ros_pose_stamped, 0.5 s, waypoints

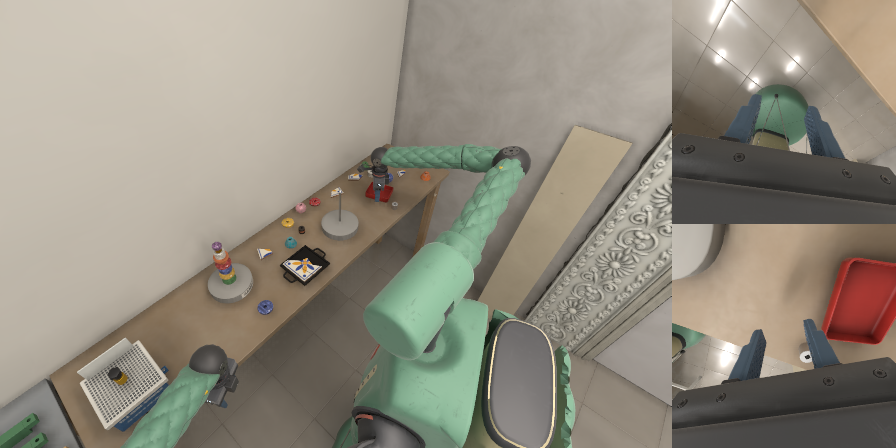R 415 -825 96, 0 1 -100, 34 -94 -1, 46. L 518 172 97, 0 0 -100, 18 -98 0, 52. Base. Camera 88 359 1139, 29 -64 -71, -91 -41 -1
right_pose: {position: {x: 0.4151, y: -0.8247, z: 0.0964}, orientation: {x: -0.985, y: -0.171, z: 0.000, w: 0.004}}
right_gripper: {position: 0.0460}
left_pose: {position: {x: 0.5182, y: 0.1723, z: 0.0966}, orientation: {x: 0.996, y: 0.088, z: 0.000, w: 0.001}}
left_gripper: {position: 0.0524}
base: {forward: 0.0000, left: 0.0000, turn_left: 0.000}

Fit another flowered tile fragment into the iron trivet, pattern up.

right_pose: {position: {x: 0.3987, y: -1.0061, z: 0.0959}, orientation: {x: -0.903, y: -0.429, z: 0.000, w: 0.002}}
left_pose: {position: {x: 0.5182, y: 0.1722, z: 0.0964}, orientation: {x: 0.996, y: 0.088, z: 0.000, w: 0.001}}
